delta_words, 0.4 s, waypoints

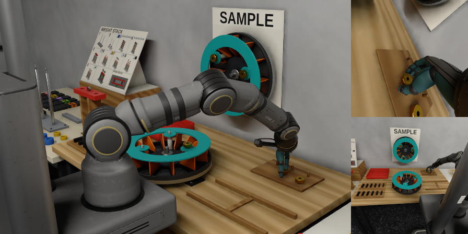R 314 606 1248, -1 100 0, 34 0 94, 37, tips 13 14 105, 18 64 105, 4 63 105. Base. Camera 1430, -1 31 95, 100 4 0

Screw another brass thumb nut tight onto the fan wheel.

R close 14t500508500i500493500m500492500 B500500500
